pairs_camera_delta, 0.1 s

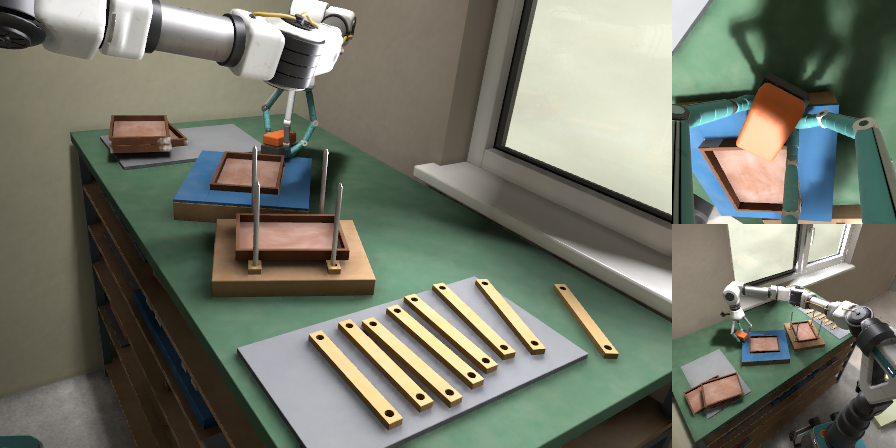R -118 -166 1297, -20 93 31, 80 33 -49, 36, tips 0 -42 199, 4 15 194, -5 15 193. Base. Camera 1290, 8 -89 -44

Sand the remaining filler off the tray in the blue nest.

position x=+13 y=+1 z=-5 rotation rx=+0.0 ry=+0.0 rz=+0.1 grip=-15 thumb thumb_x=+0 thumb_y=+36 thumb_z=-9 index index_x=-8 index_y=-17 index_z=-6 middle middle_x=+3 middle_y=-28 middle_z=-6 | base forward=+0 left=+0 turn_left=+0.0
